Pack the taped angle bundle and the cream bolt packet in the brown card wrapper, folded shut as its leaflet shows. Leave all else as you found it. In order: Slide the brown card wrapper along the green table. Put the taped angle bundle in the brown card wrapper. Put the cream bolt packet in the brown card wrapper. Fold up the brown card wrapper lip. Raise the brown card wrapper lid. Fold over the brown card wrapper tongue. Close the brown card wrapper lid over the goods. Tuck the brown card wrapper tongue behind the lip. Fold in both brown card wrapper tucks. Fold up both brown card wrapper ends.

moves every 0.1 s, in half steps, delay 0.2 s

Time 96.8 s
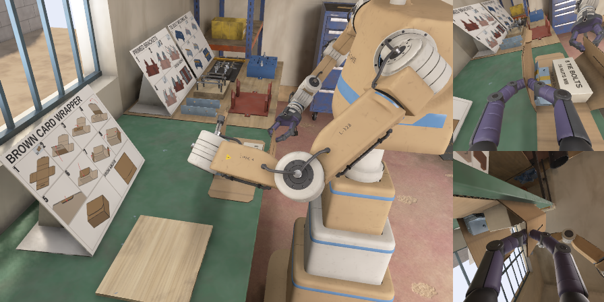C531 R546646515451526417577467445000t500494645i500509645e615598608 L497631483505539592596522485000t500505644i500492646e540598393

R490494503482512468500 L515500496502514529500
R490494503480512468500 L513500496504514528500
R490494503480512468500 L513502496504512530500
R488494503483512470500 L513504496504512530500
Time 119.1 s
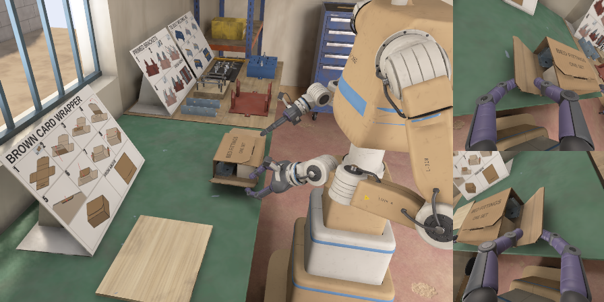C531 R538650533419555477509549587027t500483646i500526647e636612589 L523650460436555553527451583026t500517646i500474647e610615383

R499488488502498501500t500505500e500508485 L505488511497502503500t500495500i500501500
R501488487504496501500t500504500 L506488513497504503500t500495500i500501500
R501488487504496501500t500504500i500499499 L504488513497504503500t500495500
R499488488504498501500t500505500 L503488512497502503500t500495500
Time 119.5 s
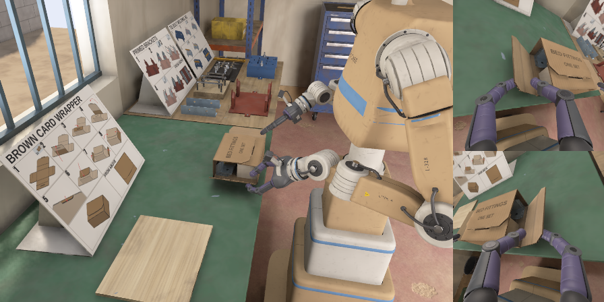C531 R538648531419555477507547588022t500489646i500528647e635613588 L523648462436555553529453583022t500511646i500472647e611615384

R500492492502498501500 L502492508497502503500t500497498i500508498
Rt500503499i500492499 Lt500488493i500524492
Rt500511493i500476492 Lt500478485i500541481
Rt500522485i500459481 Lt500474480i500546472
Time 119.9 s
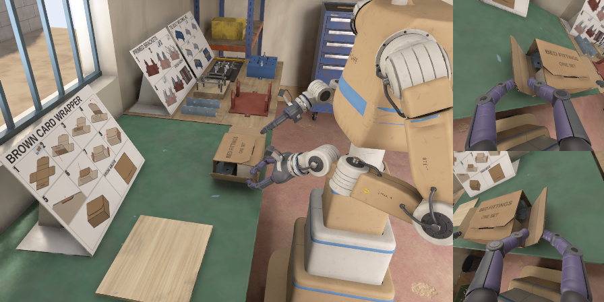C531 R538646529420555477505545589018t500494646i500529647e635614585 L524646464436555554532455584015t500505645i500473647e611616387

Rt500527480i500454472 Lt500479484i500537476
Rt500521484i500464477 Lt500476483i500539475
Rt500524484i500462477 Lt500476484
hold
Rt500523484
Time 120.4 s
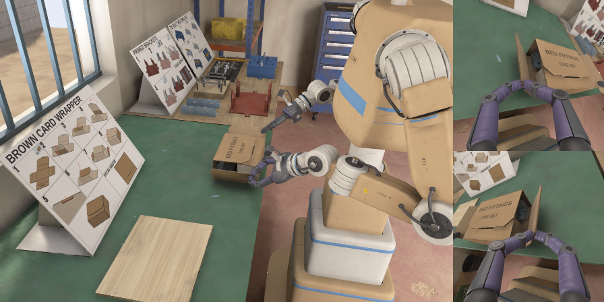C531 R537646529420555477505545589000t500502641i500515643e635614586 L523646464436555553532455584000t500498641i500485643e611616387

Ri500461475
R502498499502498501500
R502498499514494504500 L502496499491506507500
R502496499523488506500 L502496499481514514500
R501494498527482507500 L502496499476518519500
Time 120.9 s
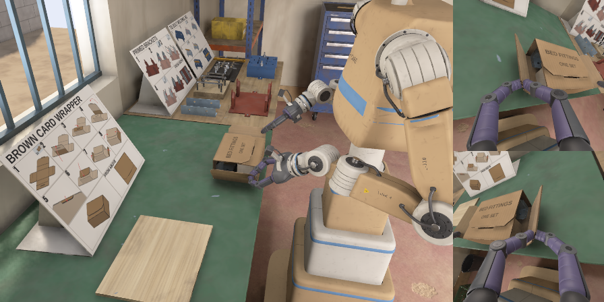C531 R538646529420555477505545589000t500503642i500515644e635614586 L524646464436555553531455584000t500497642i500485644e611616387

R500494500531480508500 L501494498474518520500
R501494502532482510500 L501492498474518520500
R500492500532482510500 L501492498474520520500
R502492499531480508500 L501492498474520520500
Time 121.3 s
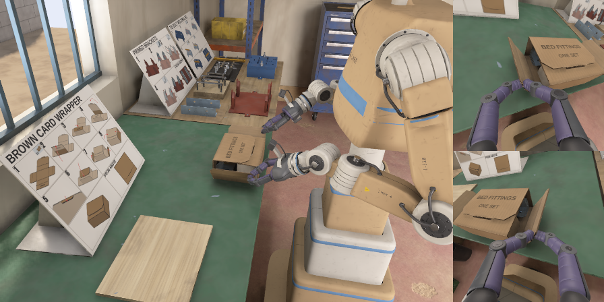C531 R538646529420556479490523597000t500502642i500515644e635615584 L524646464435556552548477585000t500498642i500485644e612617388

R501492502531480508500 L499492498474520520500
R501494502532480510500t500525481 L500494500473520522500t500475480i500540473
R500494500532480511500 L500494500473520522500
R500494500534480511500 L502494499475520522500
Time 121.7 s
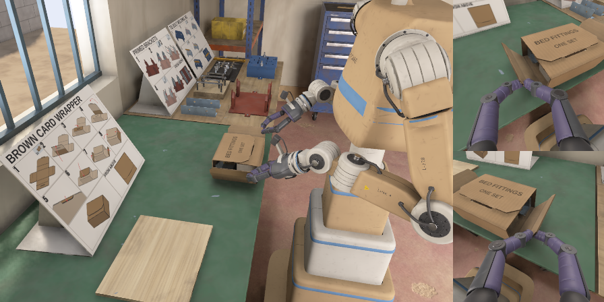C531 R538646529420557480478503597000t500500643i500516644e635616582 L524646464435557551560497580000t500499643i500484645e612617388

R500494500534480511500 L502494499475520522500
R501496498534478511500 L502496499474520524500
R501498498534478511500t500528478e495500504 L502496499472522525500
R501500498534478511500 L502498501471524523500t500471478i500540474
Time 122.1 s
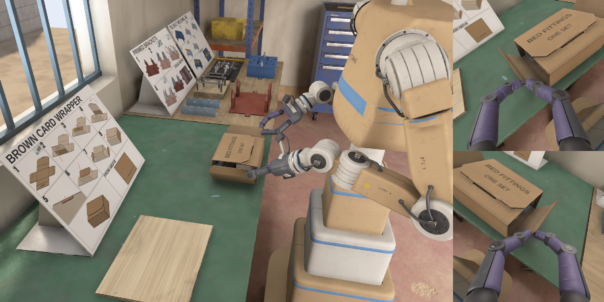C531 R537646528420557483466479592001t500498644i500516644e636618578 L524646465434557549569520570001t500502644i500484645e613618391

R501500498534478511500 L502502501473522522500
R501502498534476509500t500530477i500462475 L502502501473524522500
R501502496534476509500 L503502503471524521500
R501502496534476509500 L503504503471524521500t500468476i500539475
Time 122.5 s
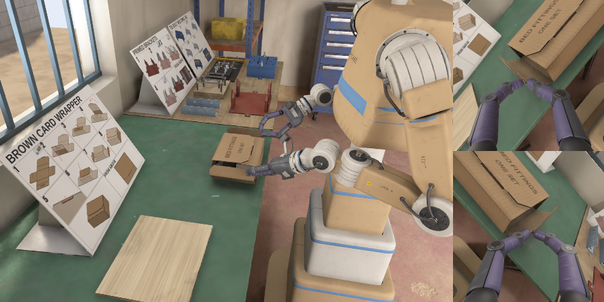C531 R537647527419557486455454576003t500496645i500516644e635619575 L524648466431556546572546552003t500504645i500484645e615618394

R501504498535476507500 L503504503471524521500
R501506498535476507500t500532476i500462477 L503504503471526521500
R503506495533476507500i500465479 L504506501471524517500i500536478
R503506497533476505500 L504506501473522516500
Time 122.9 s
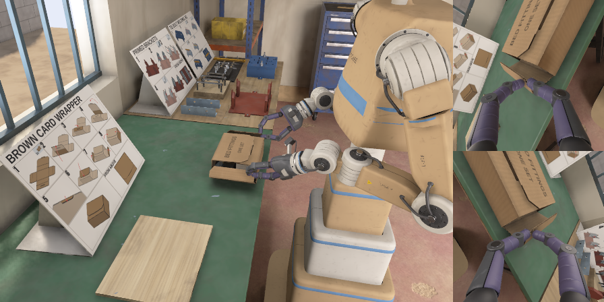C531 R537649527418556489448435556002t500496645i500514643e635620572 L524649467429555544570565530002t500504645i500486644e616618397

R506504498528480502500t500532475 L504506501477520513500t500468475i500533481
R506502498517488501500 L504502499483512507500t500467474i500532482
R504500501506494498500
L503498497
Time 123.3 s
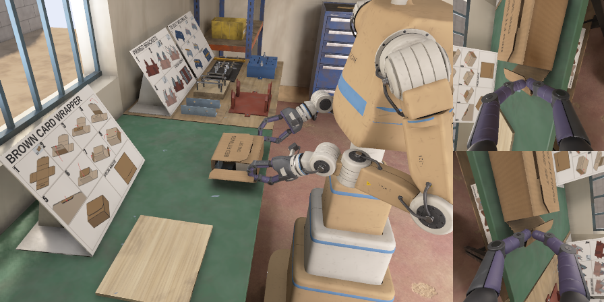C531 R537651526417555490445424534000t500497644i500514643e634620572 L524651467429555544564576508000t500503645i500488642e616618396

R505496503501498498500
hold
L503498497499502498500
Rt500531475i500466481
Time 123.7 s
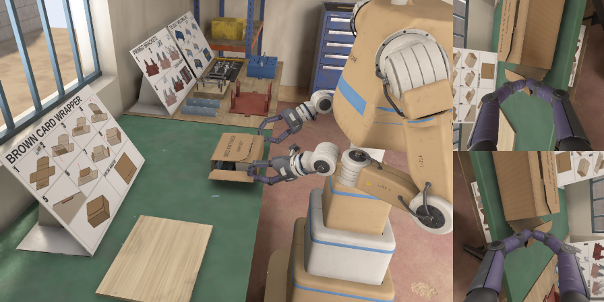C531 R536651526417555489445423532000t500497644i500514643e634620572 L524651467429555544564577507000t500503645i500488642e616618397

Li500532483
hold
R507498502t500525482i500473487 L506498498498502499500t500474482i500524489
R515500500504496493500t500509495i500490497 L513500496493506496500t500490495i500509497
R523502500509492487500t500499500i500501500 L519502493488508493500t500501500i500499500
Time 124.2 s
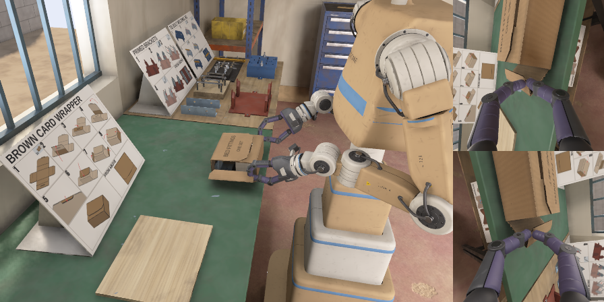C531 R536651526417555489445423532000t500498644i500514643e634620572 L524651467429555544563577507000t500503645i500488642e615618397

R519502501507494488500t500498500i500502500 L514502490489504491500t500503500i500497500
R510502505503498489500t500502498i500501500 L508500491493500490500t500498498i500499500
R508502506502500491500t500501498i500501500 L506502492495500491500t500499498i500499500
R506504507500500494500t500494499i500505500 L504504493t500506499i500495501
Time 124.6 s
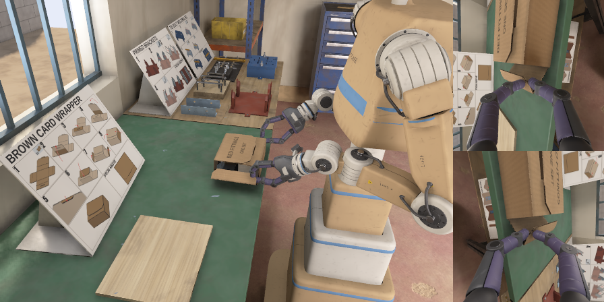C531 R539652526420560489440425527005t500493646i500515643e635620571 L526652467431559543565576501004t500507647i500487642e616618397

R507504509501500496500t500486499i500508501 L504504491499500496500t500515499i500491502
R507502509502498499500t500484500i500509502 L504504491498502499500t500516500i500489503
R504502507509490504500t500490501i500510503 L502502491493510506500t500509500i500488503
R502502506515482508500t500497501i500508503 L500502494489518513500t500502501i500491503
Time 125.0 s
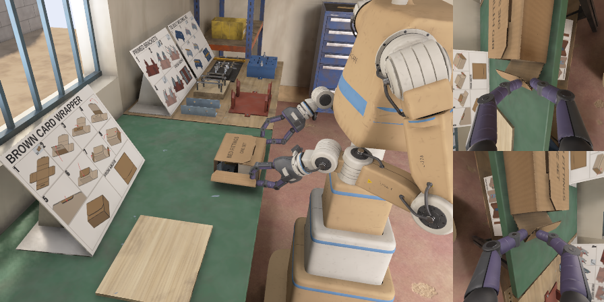C531 R541653527424564490436428527017t500488645i500522644e635620572 L527653464435564541569572499017t500513645i500480644e616618396

R502502506520478511500 L498504494487522518500i500493502
R502502506520476513500i500503501 L498502494485524519500
R500502506520474511500i500501500 L498502492487526518500i500499500
R498500507520474511500i500499500 L494500493487528518500i500501500
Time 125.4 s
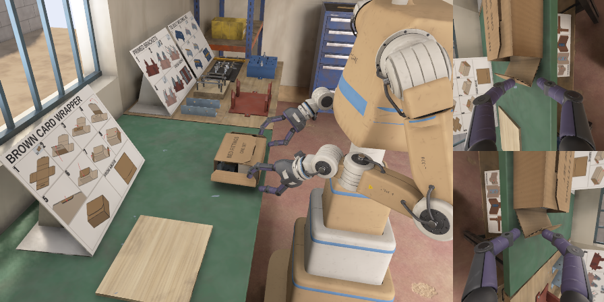C531 R541654529422561487437423512037t500478646i500532647e635618578 L527654463434561544562577486038t500522646i500468647e614617390

R498500507520474513500i500497500 L494500495487528518500i500503500
R498500507518472513500i500496499 L494500495488526518500i500504499
R498500507518472512500i500495499 L494498495489528520500i500505499
R496498507518472512500i500494499 L494498495489528520500i500506499
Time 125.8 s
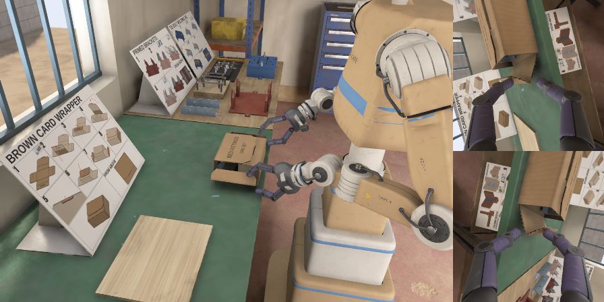C531 R541654530420557481445418488038t500478646i500534648e633614587 L526654461435556551545583466039t500522646i500466648e608614380

R495496506514470513500 L494498495492530517500i500506499
R493498504510468512500i500495499 L493498498493532512500
R493498504509466510500 L491498498495534512500i500505499
R493498506509466508500i500497500 L491498498497534511500
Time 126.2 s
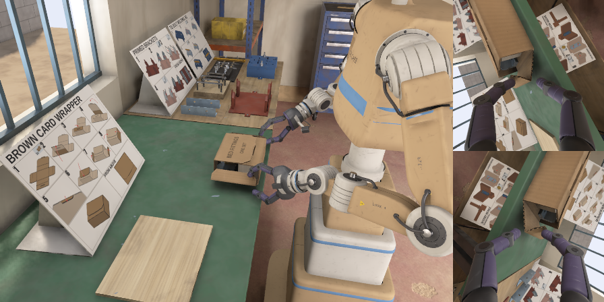C531 R540654532420552471458416466035t500478646i500530647e630608597 L525654461439551560524585453036t500522646i500470647e600611372

R493498506507466509500 L491498496497534511500
R493498506507466510500 L493498498498532513500
R493498504507466510500 L493498498498532513500
R495496504505468511500 L493498498499532513500
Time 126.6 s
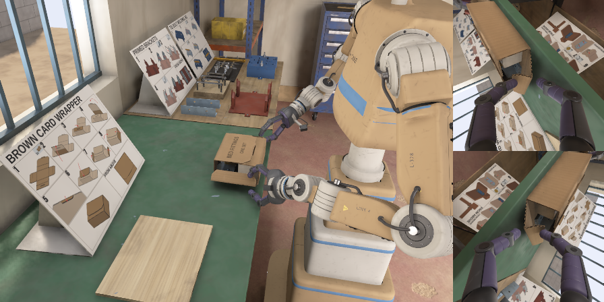C531 R538654532426549455474416452032t500478646i500527646e624601606 L523654461451548573504584446032t500522646i500473646e589606366

R494494500505474509500 L492496502499528511500i500500501
R493494496505478509500i500501500 L494492508498522509500i500499501
R493494491502484508500 L498490513500514508500
R494492485502492506500 L500492515502508506500i500498501
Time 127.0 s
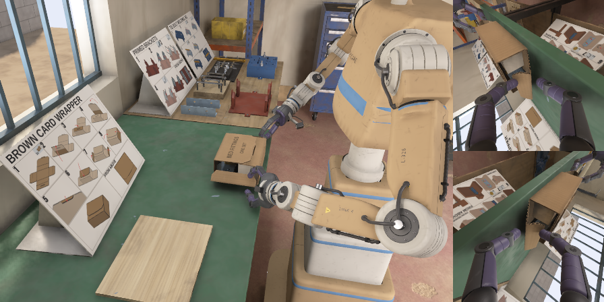C531 R537654533434546440493417444031t500478646i500526647e619596610 L521654461465545582483583447031t500522646i500474646e580603364

R495494483501496504500i500502500e484504496 L502494516501504502500
R498496484 L502498516500502500500i500498500
Ri500502500 Li500498500
R501498496
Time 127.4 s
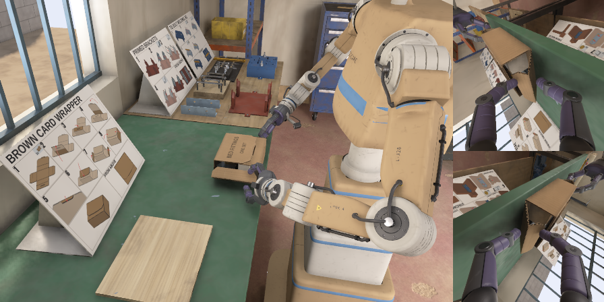C531 R535653530437544436501418443032t500478646i500527646e616596610 L521652464470543585476583449032t500522646i500473647e577603365

Rt500511497i500484496 Li500505500
Rt500524490i500465486 L502496499
Rt500534481i500452472 Li500506500
Rt500493502i500505504 Lt500495498i500506498
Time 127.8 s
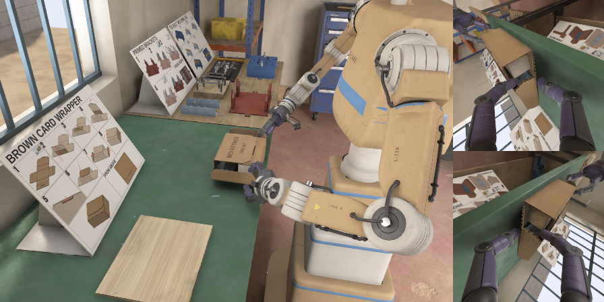C531 R535653529437544436501418443031t500479646i500526646e615597609 L521653465470543585476583449034t500522646i500472647e577604366

Rt500486504i500518508 Lt500485495i500519493
Rt500484505i500522509 Lt500478491i500528487
Rt500489503i500512504 Lt500503501i500498502
Ri500502500 Lt500509502i500488505
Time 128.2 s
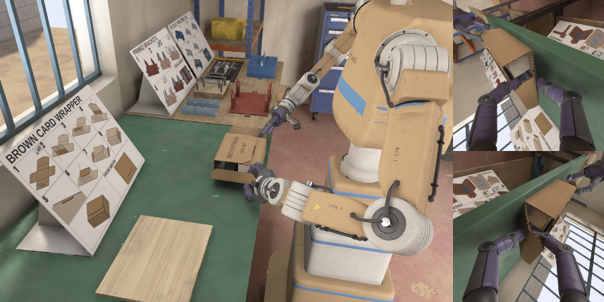C531 R535653529437544436501418443012t500483644i500512644e615597609 L521653465470544585476583449021t500519645i500481645e577604366

Ri500497499 Lt500512503i500482507
R501498502t500501500 Lt500508502i500492502
Rt500502500 Li500498500
Rt500504500
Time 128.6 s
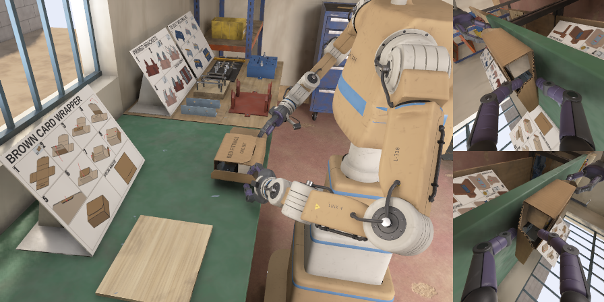C531 R535653529437544436501418443034t500472647i500523647e615596609 L521653465470543585476583449025t500522646i500480646e577604366

R502498499t500504499 Li500501500
Rt500505499 Lt500498500
hold
Rt500504499 Lt500497500
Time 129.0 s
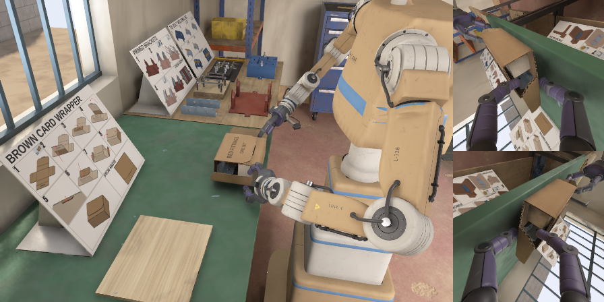C531 R535653529437544436501418443030t500475647i500522647e615596609 L521653465470543585476583449031t500526647i500478647e577604366

Rt500504499 Lt500497500
Lt500496499
Rt500503499
Lt500497499
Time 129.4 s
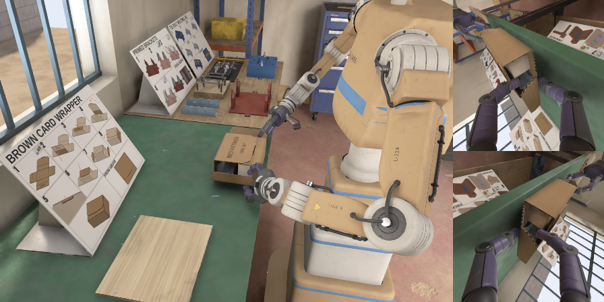C531 R535653529437544436501418443028t500477647i500522647e615596609 L521653465470543585476583449029t500525647i500479647e577604366

Rt500503499 Lt500497499
Rt500502499
R507498502t500500499i500501500 L505496496t500499499i500498500
R516498506t500499499 L513498488t500500499
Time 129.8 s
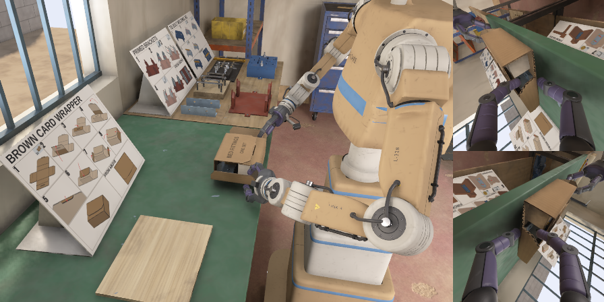C531 R535653529437544436501418443026t500479646i500522647e615596609 L521653465470543585476583449027t500522647i500479647e577604366

R528496511 L523498479
R540496518t500499499i500501500 L530496468t500501500
R545498520t500499500 L531498464
R541498519 L530498466
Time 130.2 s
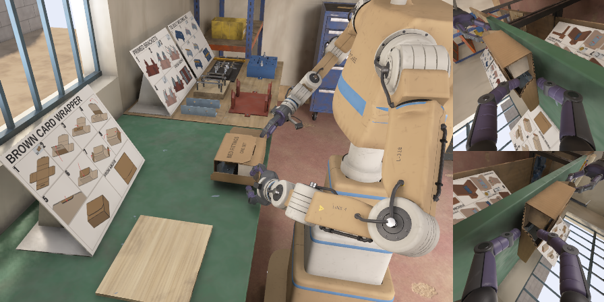C531 R537653530437544436501418443028t500478645i500522647e617595611 L523653463470543585476583449028t500522646i500477647e579602363

R531498514t500499501 L522498475
L511498488
R505498503
hold
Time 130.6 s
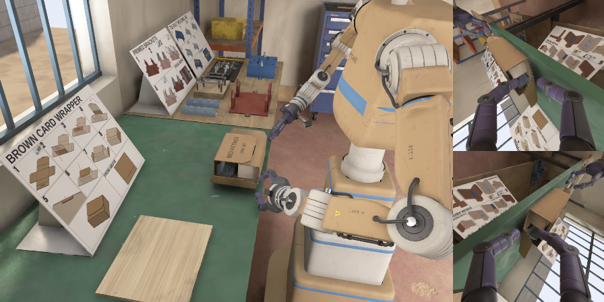C531 R546653535437544436501418443029t500477645i500523647e623590614 L529652456470544585476583449029t500523646i500477647e583597358

R502498499
hold
hold
R502498499493508491500 L504498499504492491500
R504498499485516484500 L504498499507484479500
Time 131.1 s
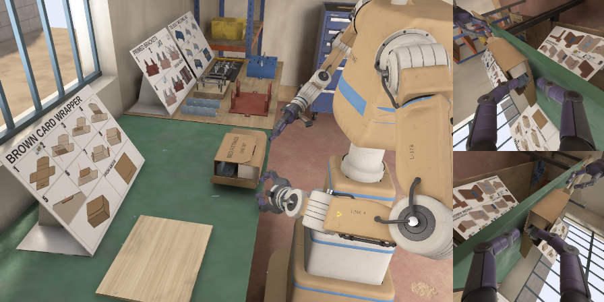C531 R547653535437544436501418443030t500476646i500523647e623590614 L529653455470543585476583449029t500523646i500477647e584597357

R504496499482520480500 L504498501507480475500
R504496499481522478500 L504496501509478474500t500501500
R504498499481524478500 L504496501511476474500e512502499
R503498497480524481500 L504498499511476474500
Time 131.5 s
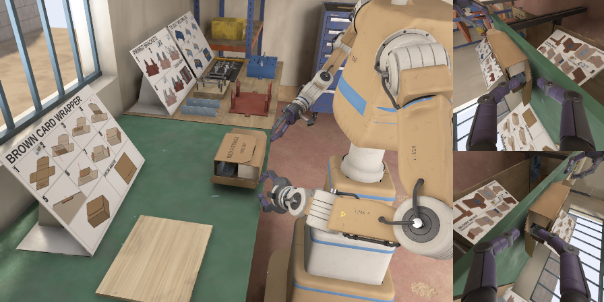C531 R547653535435544438488414451030t500476646i500523647e624591613 L530653455467544583492587451029t500523646i500477647e585597358

R503496497480524481500 L504498499511476474500
R504498499480522481500 L504496501511478474500
R504498499480522481500 L504498501511478474500
R504498499480524481500 L504498501511476474500
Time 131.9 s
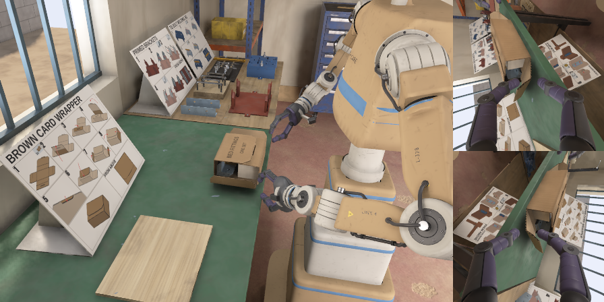C531 R547653535432546443466411469030t500476646i500523647e626592612 L530652455461545581518589459030t500524646i500477647e588598358

R504496499478524481500 L504496501513476473500
R504496499478522481500 L504496499514476475500
R503498497478524481500 L504498499512476476500
R503498497479524483500 L504498501514476475500
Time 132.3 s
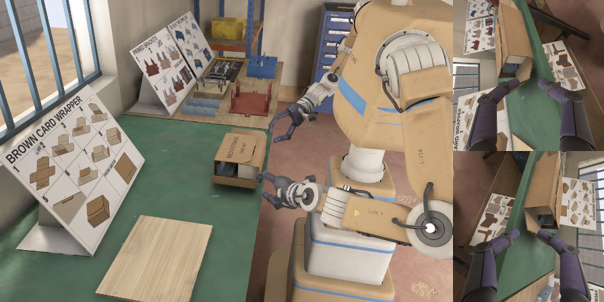C531 R548653535429547448448415494030t500476646i500523647e628594611 L531652455457547577545585474030t500524646i500477647e592599359

R504498499479524483500 L504498501514476475500
R504496499479524483500 L504498501514478477500
R506496498477524484500 L504496501514476477500
R504498499477524484500 L504496501514476477500
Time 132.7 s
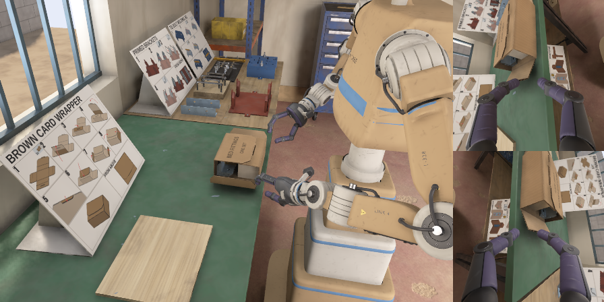C531 R548653534426548452439422515030t500476646i500523647e630596609 L531652455453548574562578490030t500524646i500477647e596601360

R504498499477524484500 L504498501516476477500
R503496497477524486500 L504498501516476477500
R503498497477524486500 L504496499514476477500
R504498499477524486500 L504498499514476477500
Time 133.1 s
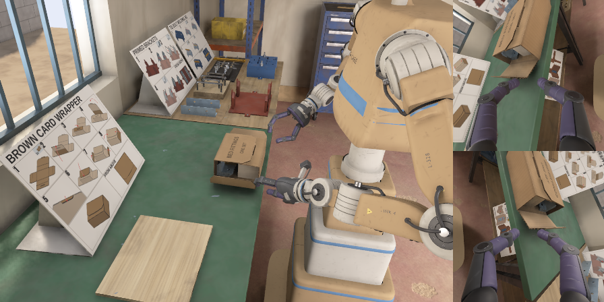C531 R549653534424550458435437543030t500476646i500523647e633598607 L532652455448549570577563513030t500524646i500477647e600602362

R502498499477524486500 L504498501517476479500
R502498499477524486500 L504496501517476479500
R504498499478524488500e505510488 L504498501517476479500
R503496497476524488500 L504498501517474479500
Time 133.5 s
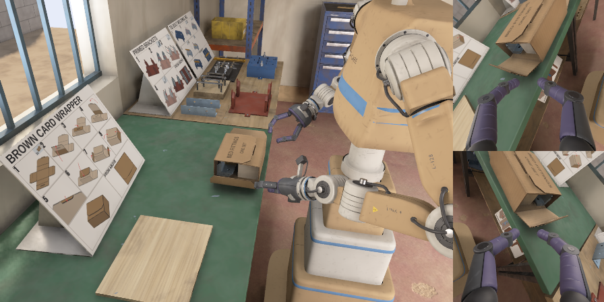C531 R549653534422551463439453564030t500476646i500523647e635600604 L532652455444550566582546534030t500524646i500477647e604604364

R503496497476524488500 L504498499517476480500
R504498499476526488500 L504498499519476480500
R502498499476524488500 L502496501517476480500
R502498499476524488500 L502496501517474480500
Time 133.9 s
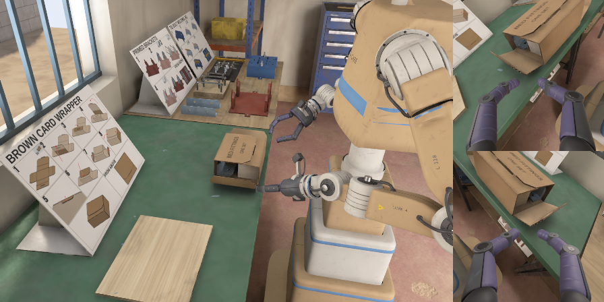C531 R549652534421552467447470580030t500476646i500523647e637602601 L533652455441551562580529552030t500524646i500477647e609605368

R503498497476524488500 L504498501519474480500
R503496497474526491500 L504498501519476480500
R503498497474526491500 L502498499518476482500
R502498499476526490500 L502498499520474482500
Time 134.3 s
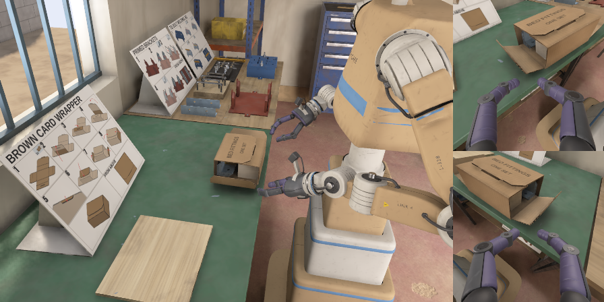C531 R550652534420553473464493593030t500476646i500523647e639605597 L533652455437553558570506571030t500524646i500477647e613607371

R502498499476524490500 L502498501520474482500
R498498499477524492500 L501498502518476482500
R485498500484518494500 L490498507513484488500
R475498499491510496500 L476498511507490494500
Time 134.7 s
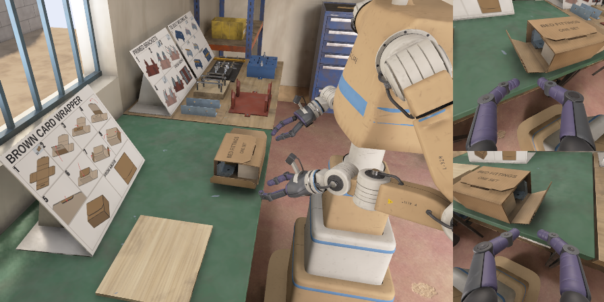C531 R550652534419554478483514598030t500476646i500523647e642607593 L534652455435554553555485582030t500524646i500477647e618608376

R468496499 L470498513503496497500
R467498501 L470498511
R469498501500500500500 L472498510
R473496499 L474496510
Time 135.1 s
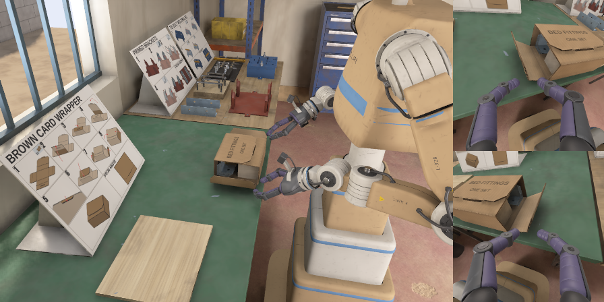C531 R544652534419554480490520597030t500476646i500523647e640610590 L528652458434554552548479585030t500524646i500477647e616611380

R485498500 L485498506
hold
hold
Rt500505500i500495500 L502496499t500496500i500506500
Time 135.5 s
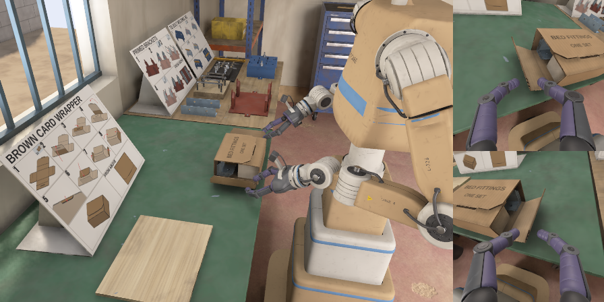C531 R540652534419555480490520597030t500476646i500523647e635612590 L524652459434554552548479585030t500524646i500477647e611614382

hold
Ri500495500 Lt500496500
Rt500505500i500494500 Lt500496501i500506500
Ri500494500 Lt500496501i500506500
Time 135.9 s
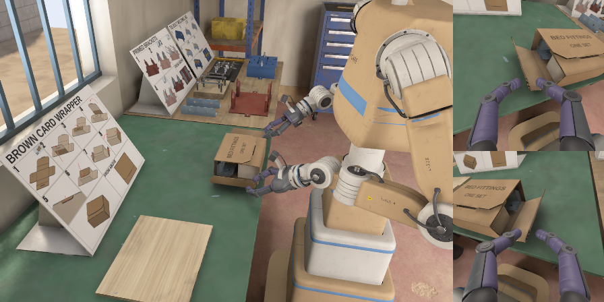C531 R540652534419555480490520597022t500481646i500519647e635612590 L524652459434554552549479585023t500520646i500481647e611614382

Rt500505500i500494500 Lt500495500i500506500
Rt500505500i500494500 Lt500494500i500506500
Rt500505500i500494500 Lt500494500i500506500
Rt500505500i500494500 Lt500494500i500506500
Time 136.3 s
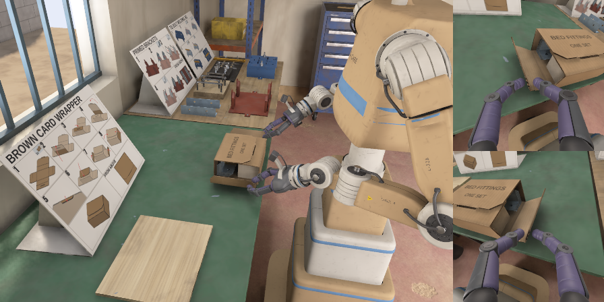C531 R540652534419555480490520597012t500485646i500514647e635612590 L524652459434554552549479585013t500516647i500486647e611614382

Rt500505500i500494499 Lt500494500i500506500
Rt500505500i500495499 Lt500494499i500502499
Rt500506497i500489495 Lt500487494i500519490
Rt500519489i500471482 Lt500476485i500536475
